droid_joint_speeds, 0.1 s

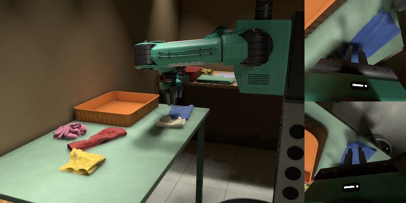R joints 96 57 -116 116 -93 62 -76, 502 -259 71, 1 14 -99, -72 -69 -11, 19. L joints 86 11 -103 100 83 -67 44, 491 -88 70, 1 -17 -98, -72 -69 12, 19. Torso joints 637. Base. Camera 19 1396 489, 35 -90 -26, -93 -36 -1

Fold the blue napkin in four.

[0.02, -0.01, 0.02, -0.02, 0.06, 0.08, -0.58, 0.79, 0.04, 0.01, 0.00, 0.05, 0.01, -0.15, 0.61, 0.79, -0.001, 0.000, 0.000, 0.00]
